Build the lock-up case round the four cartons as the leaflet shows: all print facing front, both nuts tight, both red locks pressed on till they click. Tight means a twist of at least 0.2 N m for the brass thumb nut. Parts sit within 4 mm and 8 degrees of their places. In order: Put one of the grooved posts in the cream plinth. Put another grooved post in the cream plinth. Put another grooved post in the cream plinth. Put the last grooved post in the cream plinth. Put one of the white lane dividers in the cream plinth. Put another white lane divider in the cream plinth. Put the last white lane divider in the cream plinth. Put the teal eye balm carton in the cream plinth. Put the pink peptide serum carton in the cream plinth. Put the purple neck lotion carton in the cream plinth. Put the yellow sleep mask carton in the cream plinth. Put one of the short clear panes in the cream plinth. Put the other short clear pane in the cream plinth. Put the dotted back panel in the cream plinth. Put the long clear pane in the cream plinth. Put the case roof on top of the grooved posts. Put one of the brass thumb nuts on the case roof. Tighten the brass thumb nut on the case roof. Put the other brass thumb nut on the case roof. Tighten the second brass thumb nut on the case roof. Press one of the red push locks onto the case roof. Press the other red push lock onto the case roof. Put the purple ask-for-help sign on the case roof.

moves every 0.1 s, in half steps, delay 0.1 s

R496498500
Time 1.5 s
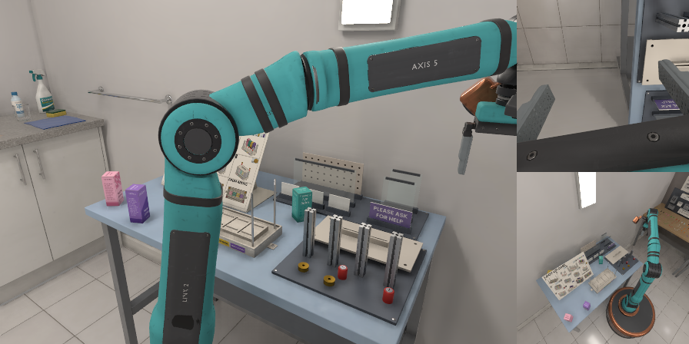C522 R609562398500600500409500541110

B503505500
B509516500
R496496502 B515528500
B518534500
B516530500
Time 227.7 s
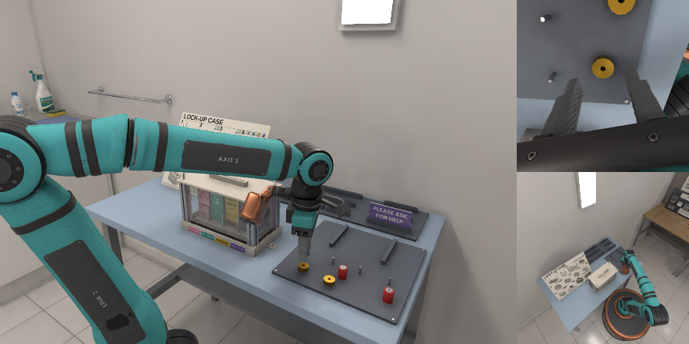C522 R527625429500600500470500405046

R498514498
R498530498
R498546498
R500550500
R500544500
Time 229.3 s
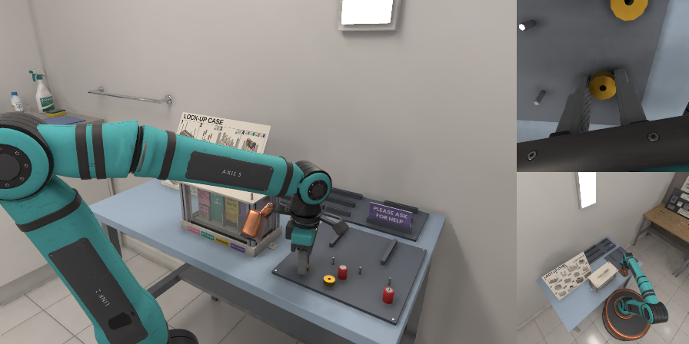C522 R527636430500600500470500405025

R498460500
R494424504500496500500
R487396511500492500500
R476372526500484500500
R463362542500478500500
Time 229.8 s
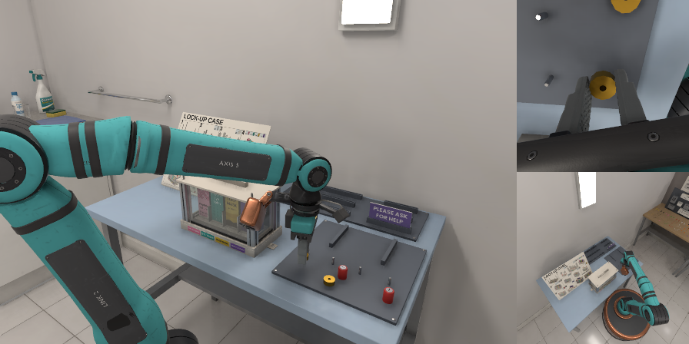C522 R526623431500600500473500404025

R448366560500468500500
R435376576502458500500
R424394589502450500500
R417408596502446502500
R411424602502444502500
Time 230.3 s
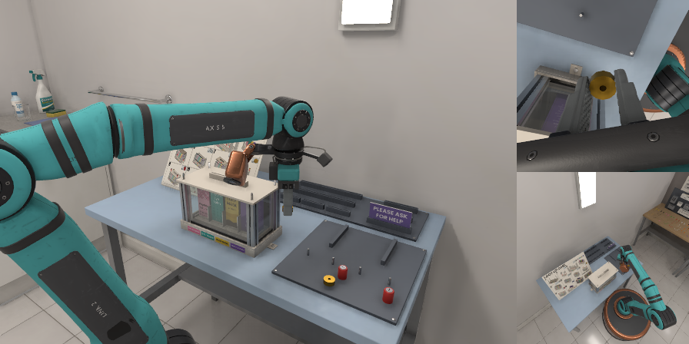C522 R516599443501600499495499400025

R410436604502444502500
R408448608502442502500
R406456610502440502500
R404464612502438502500
R402470615502438502500
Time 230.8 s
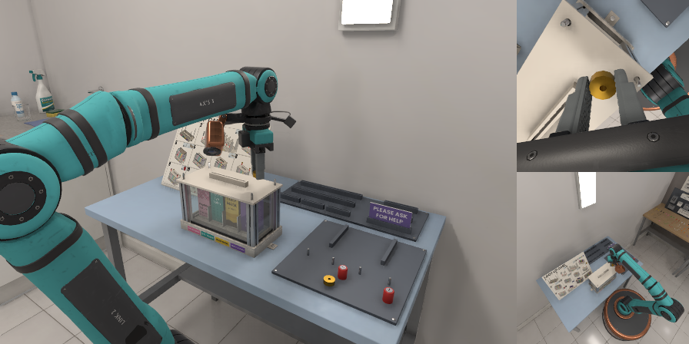C522 R495585467501600499539499408025

R400476617502436502500
R395484621500434502500
R395492621500434502500
R402500615500438502500
R413506602502444502500
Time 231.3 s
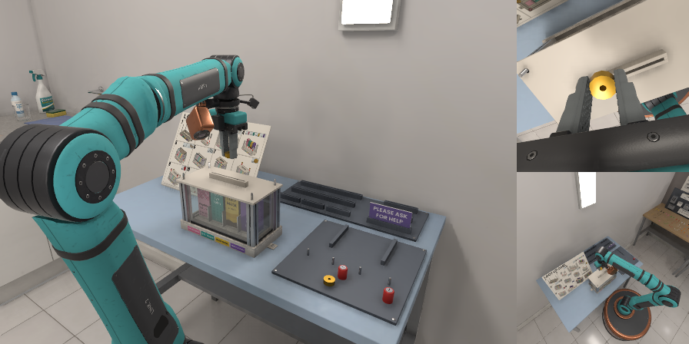C522 R475581492501600499576499435024

R426510583502454502500
R441514564502464502500
R459514543502476502500
R476514526502484502500
hold
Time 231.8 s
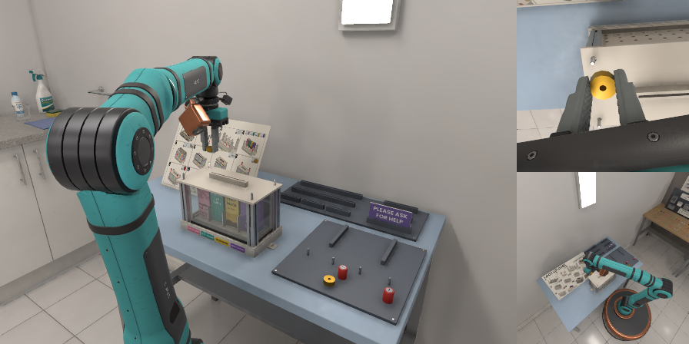C522 R462584508500600500591500459024

R496504504
hold
hold
hold
R500510498
R500524498
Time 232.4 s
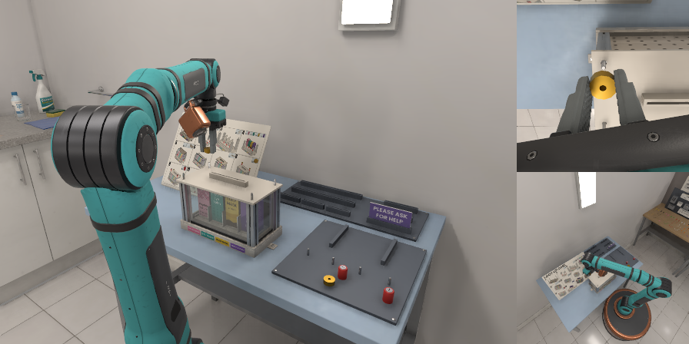C522 R461585509500600500592501462024

R500534498
R498536498
R498530498
R498522498
R500516498
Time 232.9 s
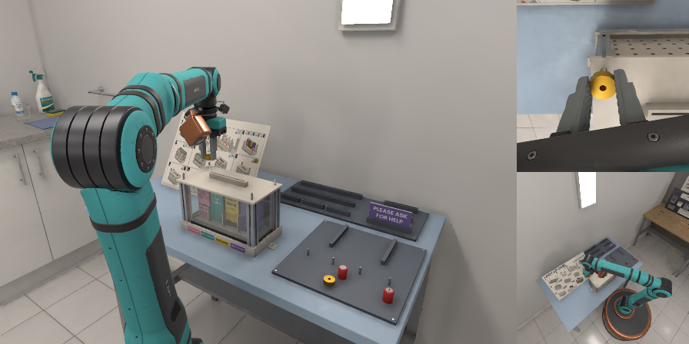C522 R461592509500600500592501462024

R500512498
R500508498
hold
hold
hold
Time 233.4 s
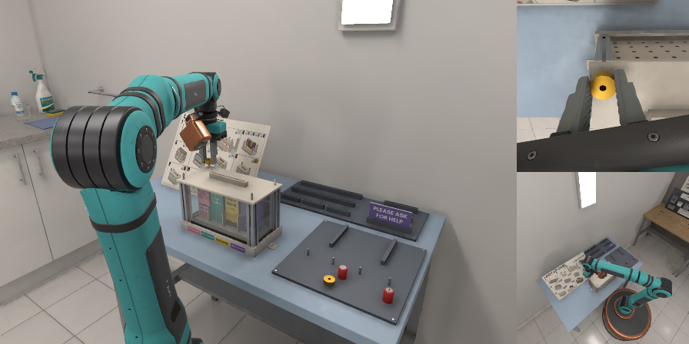C522 R461594509500600500592501462024

R500504498
R500510498
R500514498
R500512498500508500500
R498506498500544500500
R498502498500588500500
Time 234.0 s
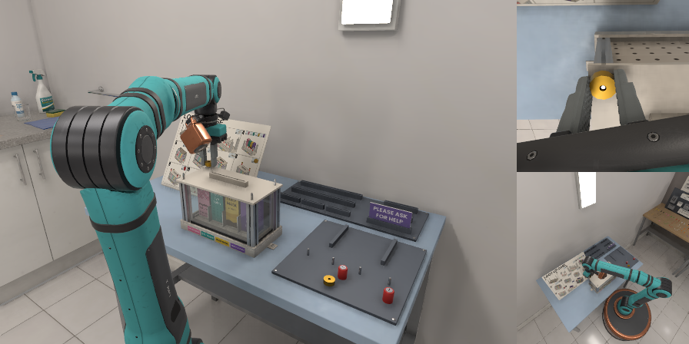C522 R461596509500600500592500461024

R498502498500620500500
R498502498500634500500
R498502498500638500500
R498502498500638500500
R498502498500638500500
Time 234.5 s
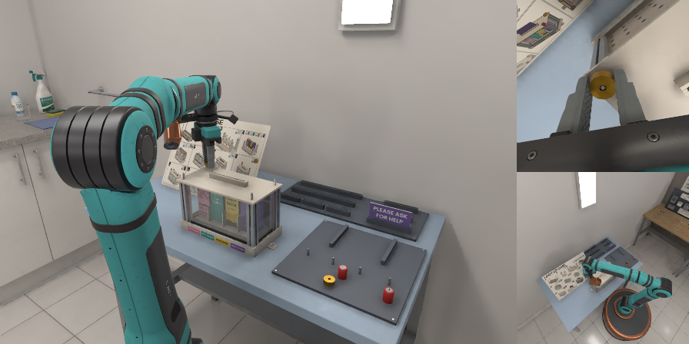C522 R461596509500600500529500404024

R498502498500638500500
R498502498500640500500
R498502498500640500500
R498502498500640500500
R498502498500638500500
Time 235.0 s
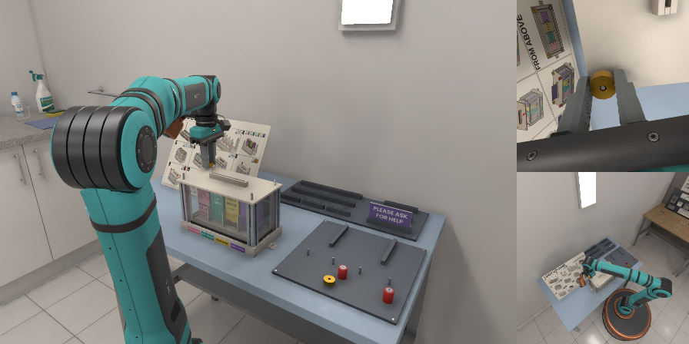C522 R461596509500600500434500425024

R498502500500638500500
R498502500500638500500
R498502500500640500500
R498502500500640500500
R498502500500638500500
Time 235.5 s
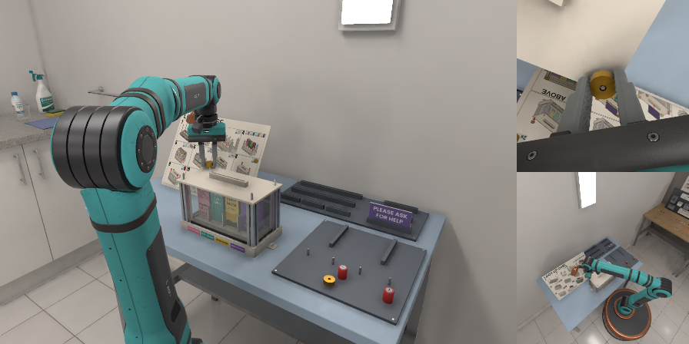C522 R461596509500600500400500505024

R498502500500638500500
R498502500500638500500
R498502500500640500500
R498502500500640500500
R498502500500638500500
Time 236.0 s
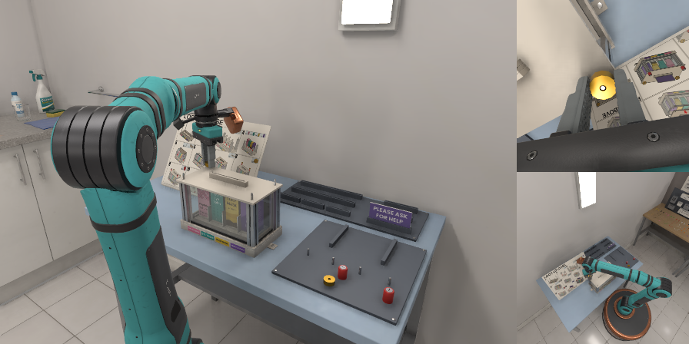C522 R461596509500600500450500587024

R498502500500638500500
R498502500500638500500
R498502500500640500500
R498502500500640500500
R498500500500638500500
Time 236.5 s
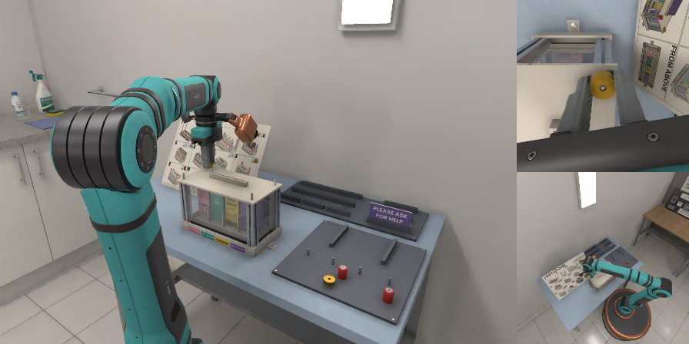C522 R461596509500600500547500589024

R498500500500638500500
R498500500500618500500
R498500500500578500500
R498502500500536500510
hold
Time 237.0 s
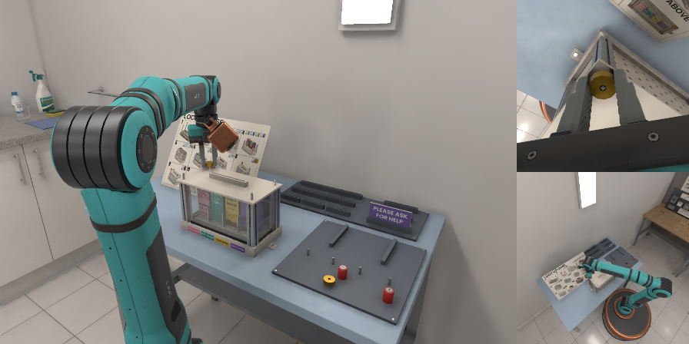C522 R461596509500600500599500517024

hold
hold
R500496496
hold
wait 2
R500498498500456500500
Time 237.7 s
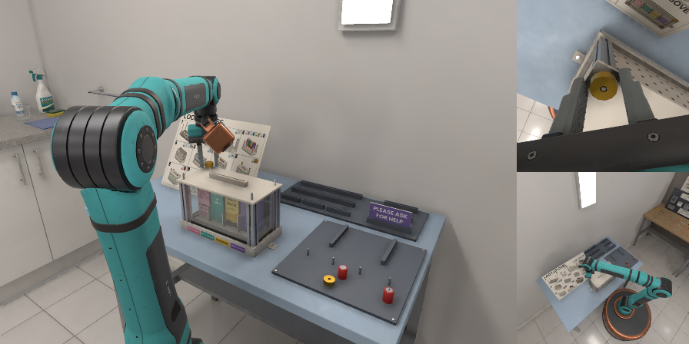C522 R461597509500600500599500515034

R498498498500410500500
R498498498500374500500
R498500498500364500500
R500498498500362500500
R500498498502362500500
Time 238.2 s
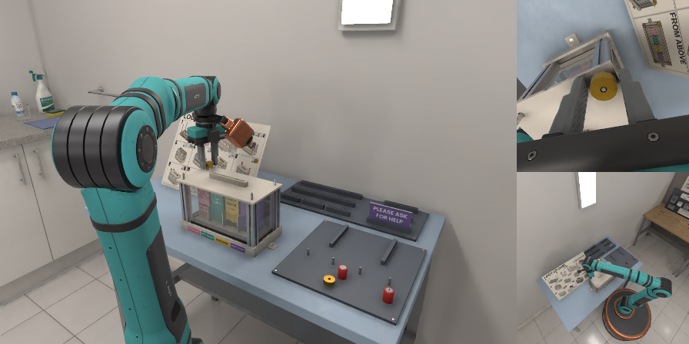C522 R461597509500600500567500574034

R500498498502362500500
R500498496502362500500
R500498498502362500500
R500498498502362500500
R500498498502362500500
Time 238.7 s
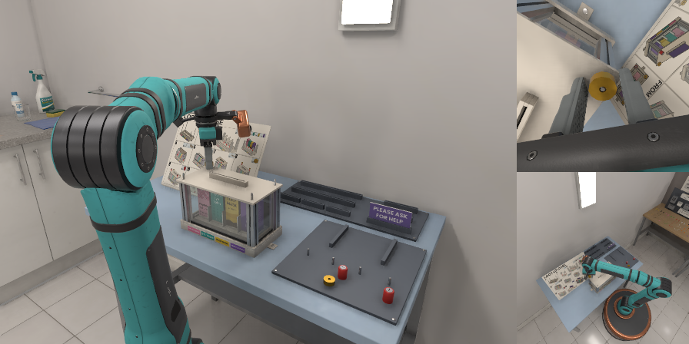C522 R461597509500600500463500593034

R500498498500362500500
R500498498500362500500
R500498498500362500500
R498498498502362500500
R498498498502362500500
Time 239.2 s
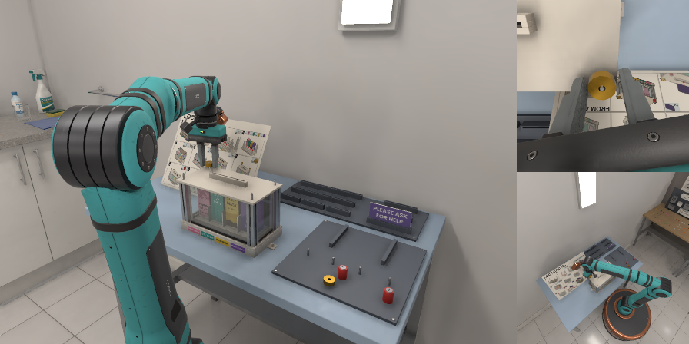C522 R461597509500600499404500528034

R500498498502362502500
R500498498500362502500
R500498498500364500500
R500498498500364500500
R500498498500362500500
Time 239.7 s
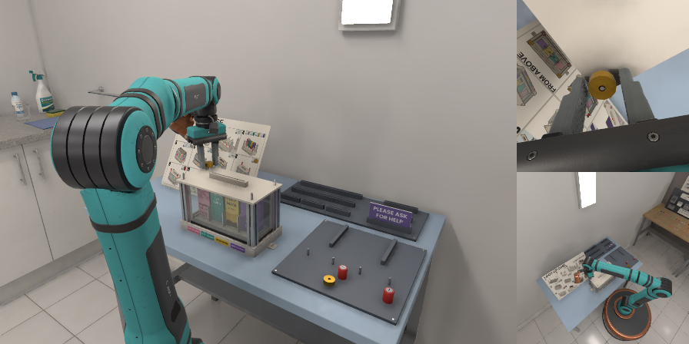C522 R461597509500600500432500427034

R500498498500362500500
R500498498500362500500
R500498498500362500500
R500498498498362500500
R500498498498362500500
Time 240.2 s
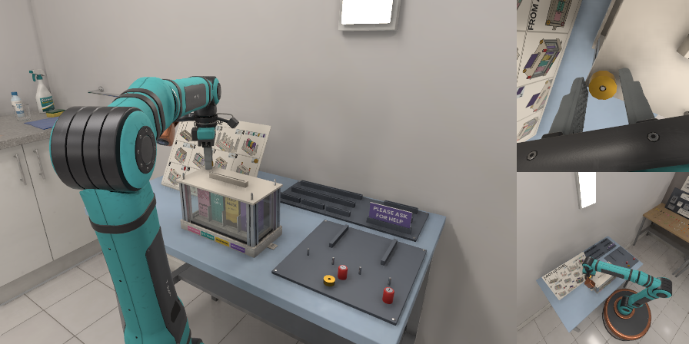C522 R461597509500600501525501403034

R498498498500364500500
R498498498500394500500
R498498498500438498466
R500498498
hold
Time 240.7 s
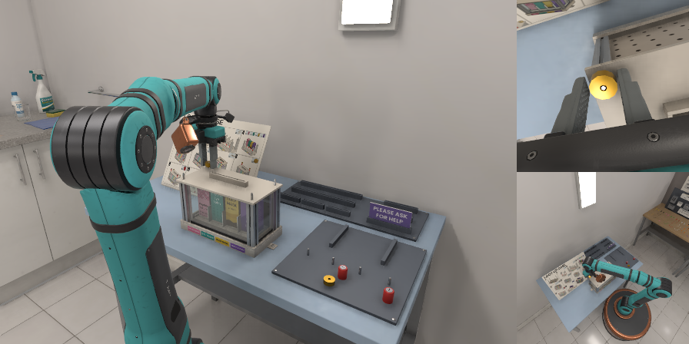C522 R461597508500600500580500440025

R500498500500500500500
R500498500500502500500
R500498500500532500500
R500498500500576500500
R498498500500614500500
R500498500500634500500
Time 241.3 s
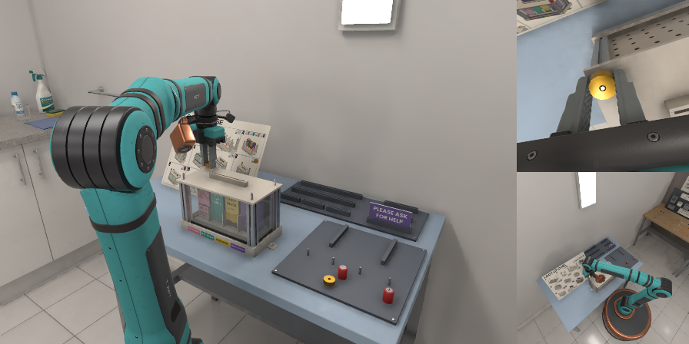C522 R461597508500600500570500429024

R500498500500638500500
R500498498500640500500
R500498498500640500500
R500498498500640500500
R500498498500640500500
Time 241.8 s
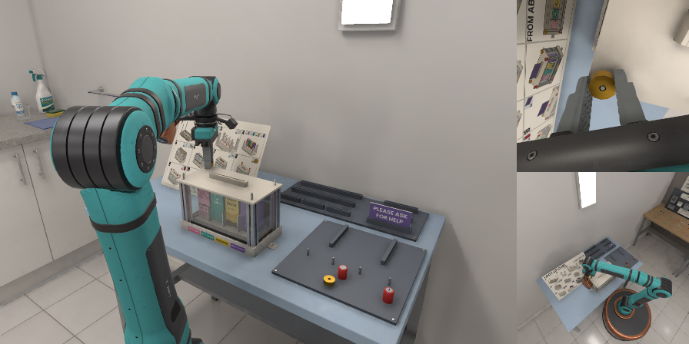C522 R461597509500600500480500402024

R500498498500638500500
R500498498500638500500
R498498498500638500500
R498498498500638500500
R498498498500638500500
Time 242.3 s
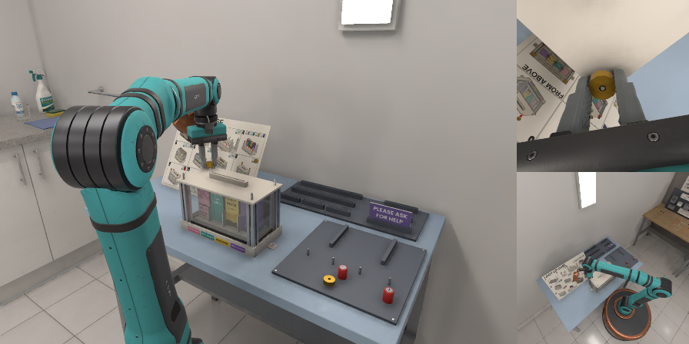C522 R461597509500600500406500465024

R498498498500638500500
R498498498500638500500
R498498498500638500500
R498498498500638500500
R498498498500638500500
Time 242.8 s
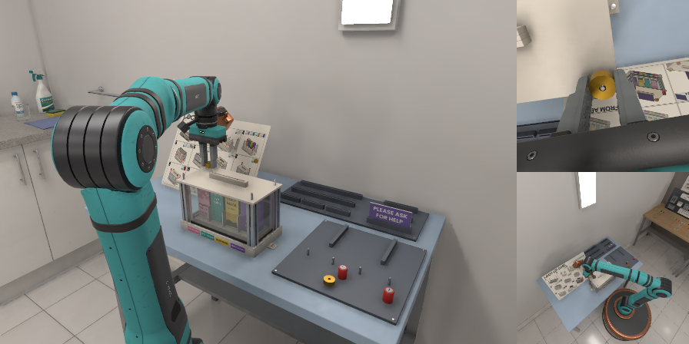C522 R461597509500600500427500568024

R498498498500638500500
R496498498500638500500
R496498498500638500500
R496498498500638500500
R496498498500638500500
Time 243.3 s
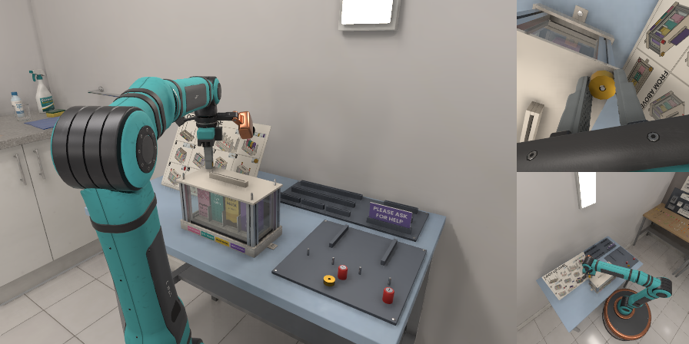C522 R461597509500600500509500600024

R496498498500638500500
R496498500500638500500
R496498500500638500500
R498498500500618500500
R498498500500576500500
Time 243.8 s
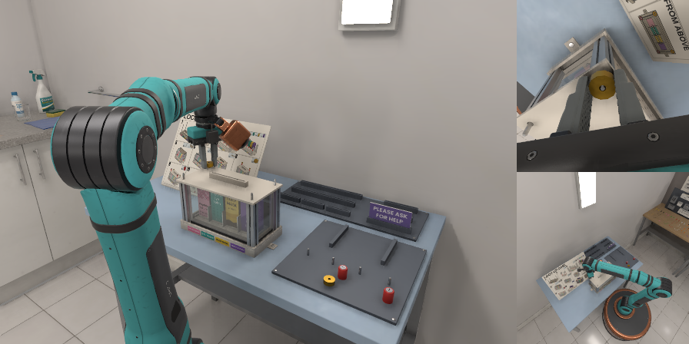C522 R461597508500600500589500546024

R498498500500534500510
hold
hold
hold
hold
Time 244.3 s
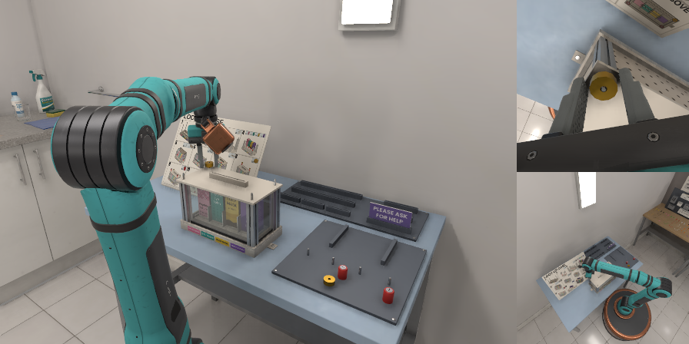C522 R461597509500600500599500514034

hold
R498498498500456500500
R498498498500410500500
R500498498500374500500
R500498498500364500500
R500498498502362500500
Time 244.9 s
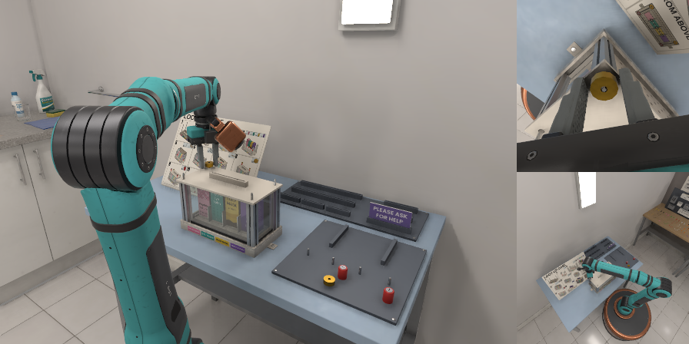C522 R461597509500600500586500551034

R498498498502362500500
R500498498502362500500
R500498498500362500500
R500498498500362500500
R500498498502362500500
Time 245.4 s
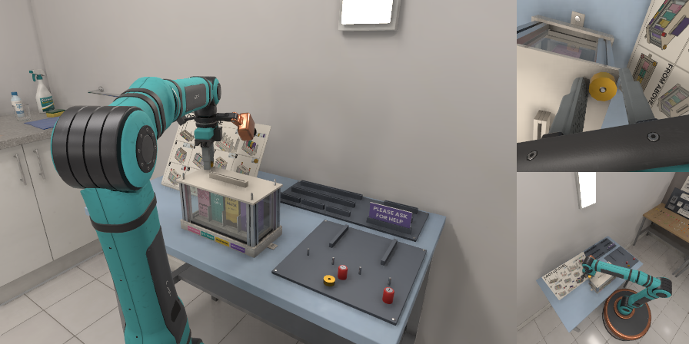C522 R461597509500600500492500600034

R500498498502362500500
R500498496502362500500
R500498498502362500500
R498498498502362500500
R498498498500362500500
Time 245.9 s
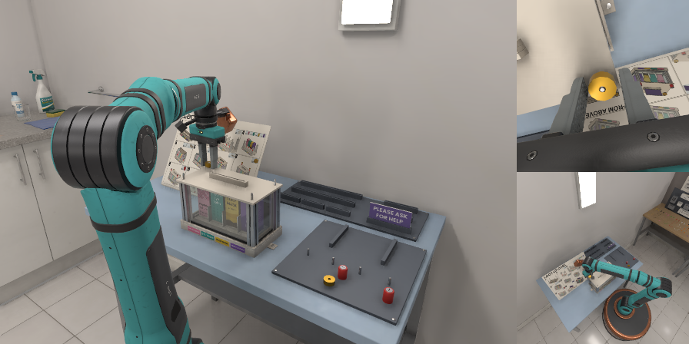C522 R461597509500600500412500547034

R500498498500362500500
R500498498500362500500
R500498498500362502500
R500498498500362502500
R500498498500362502500
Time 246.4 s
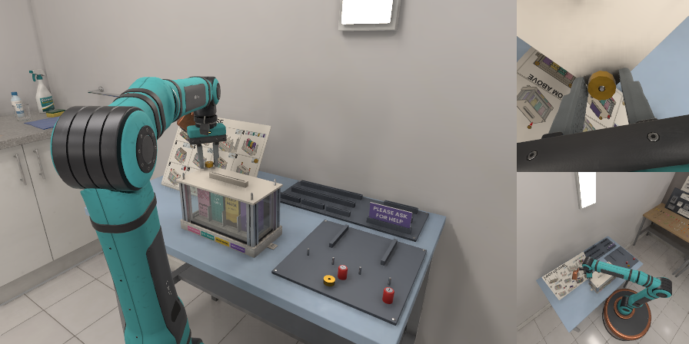C522 R461597509500600500409500459034

R500498498500362500500
R500498498500362500500
R500498498500362500500
R500498498500364500500
R500498498500364500500
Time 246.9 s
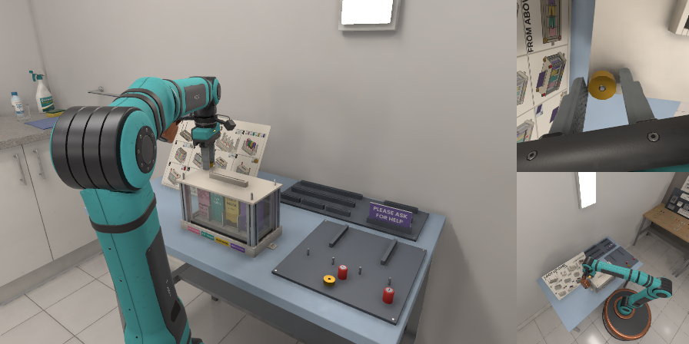C522 R461597509500600500496500400034

R498498498500362500500
R498498498500364500500
R500498498500394500500
R500498498500438498466
hold
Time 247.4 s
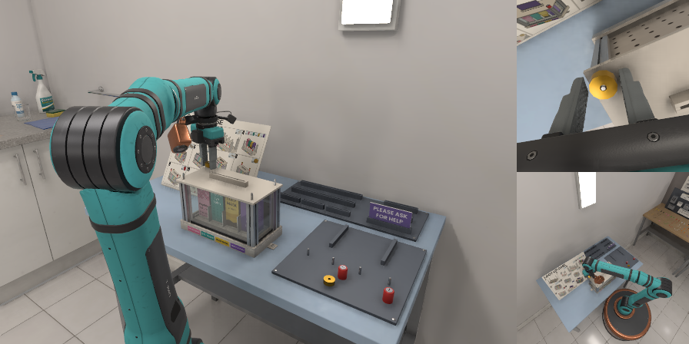C522 R461597509499600500577501436034

hold
R498498498500500500500
R498498498500502500500
R498498498500532500500
R498498498500576500500
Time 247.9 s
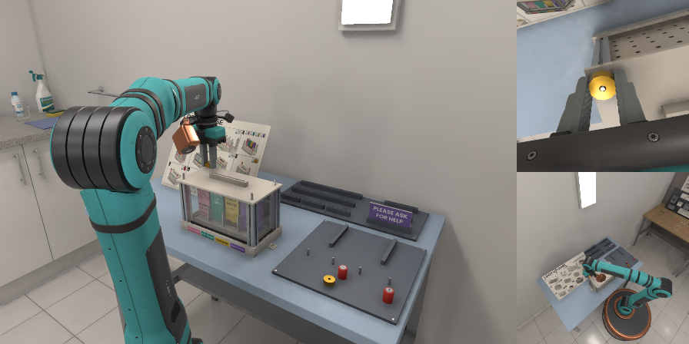C522 R461597508500600500580500440024

R498498498500614500500
R498498498500632500500
R498498498500636500500
R498498498500638502500
R498498498500638502500
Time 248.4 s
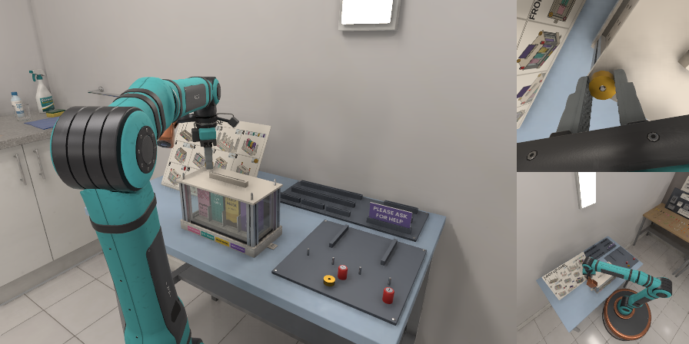C522 R461597509500600500500500400024

R498498498500638502500
R498498498500638502500
R498498498500638502500
R498498498500638502500
R498498498500638502500
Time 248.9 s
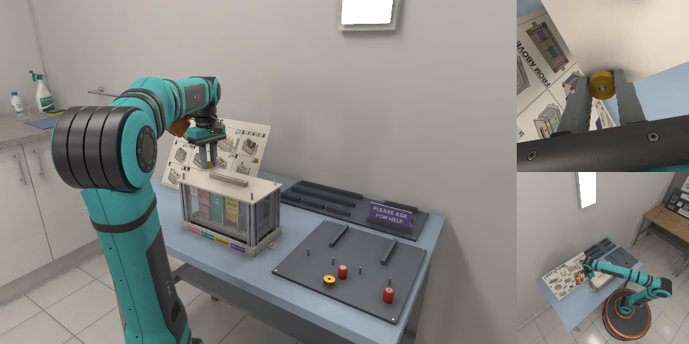C522 R461597509500600500415500447024

R498498498500638502500
R498498498500638502500
R498498498500638500500
R498498498500638500500
R498498498500638500500
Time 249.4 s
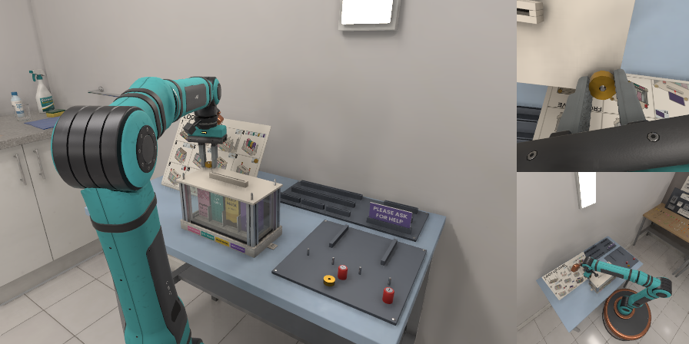C522 R461597509500600500406500534024

R498498498500638500500
R498498498500638500500
R496498498500638500500
R496498498500638500500
R496498498500638500500
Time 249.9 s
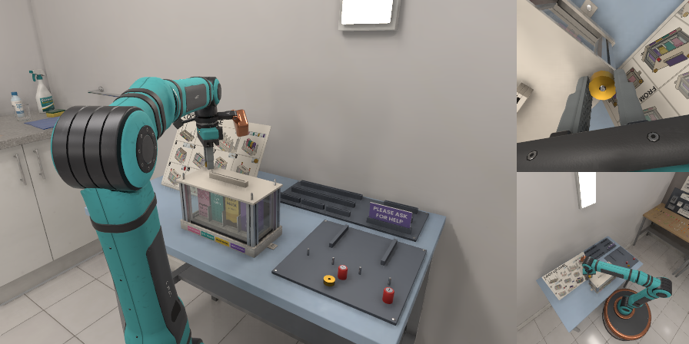C522 R461597509500600500478500598024

R496498498500638500500
R496500498500638500500
R496500498500638500500
R496500498500638500500
R498500498500638500500
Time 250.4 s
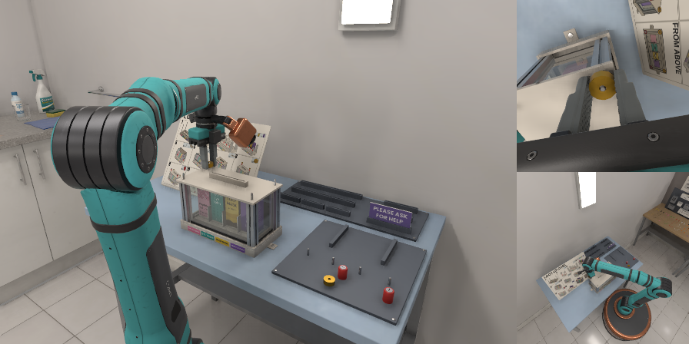C522 R461597508500600500578500563024

R498500500500618500500
R498500500500576500500
R498498500500534500510
hold
hold
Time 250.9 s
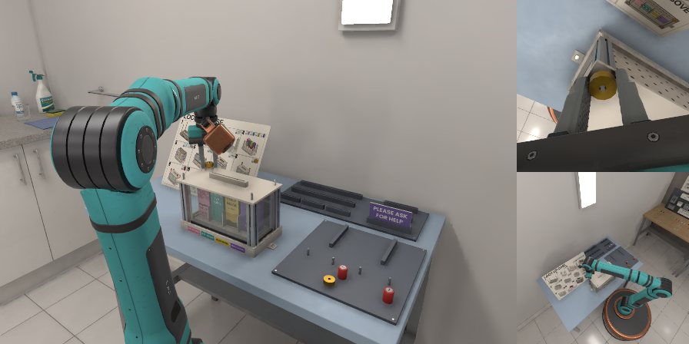C522 R461597509500600500599500514034

hold
hold
hold
R498498496500456500500
R498498496500410500500
R500498496500374500500
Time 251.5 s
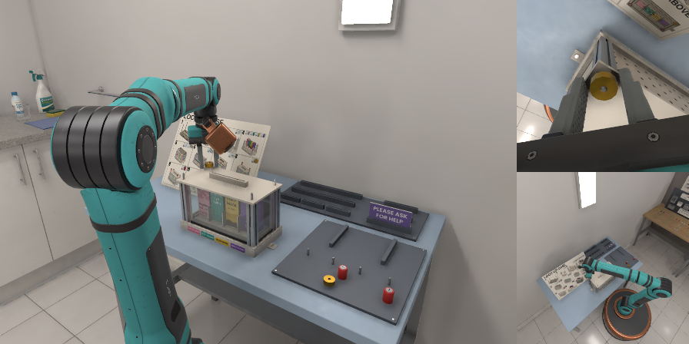C522 R461597509500600500597500526034

R500498498500364500500
R500498498502362500500
R500498498502362500500
R500498498502362500500
R500498498502362500500
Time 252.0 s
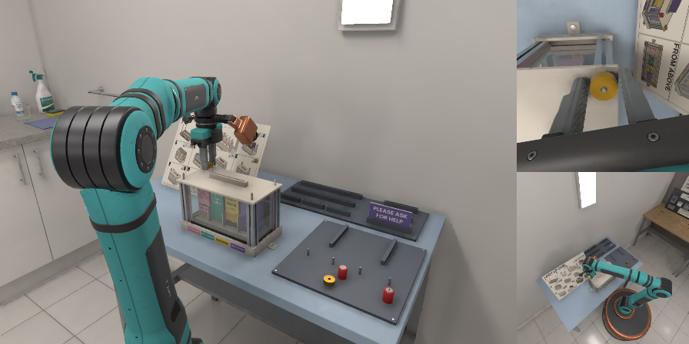C522 R461597508500600500522500597034

R500498498502362500500
R498498498502362500500
R498498498502362500500
R500498498502362500500
R500498498502362500500
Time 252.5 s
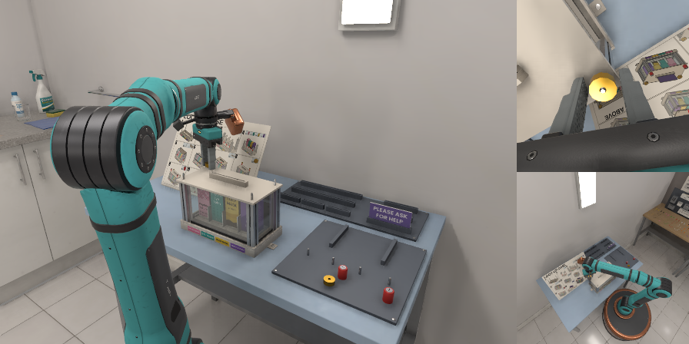C522 R461597509499600500429500571034

R500498498502362500500
R500498498500362500500
R500498498500364500500
R500498498500364500500
R500498498502362500500
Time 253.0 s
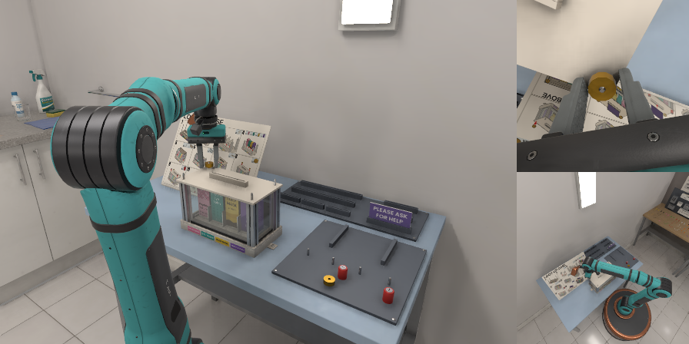C522 R461597508500600500401500488034

R500498498502362500500
R500498498500362500500
R500498498500362500500
R498498498500362500500
R498498498500362500500
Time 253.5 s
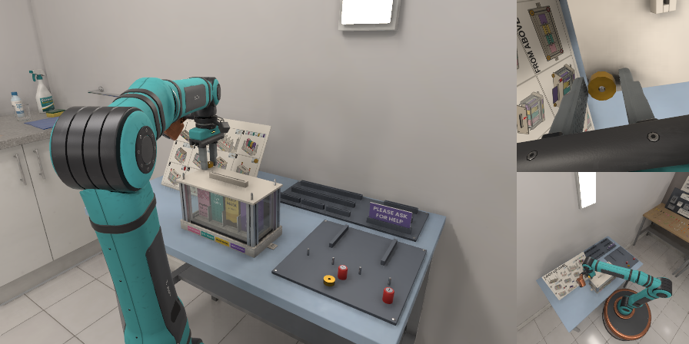C522 R461597508500600501457501410034

R500498498500362500500
R500498498498362500500
R500498498498362500500
R500498498500364500500
R500498498500394500500
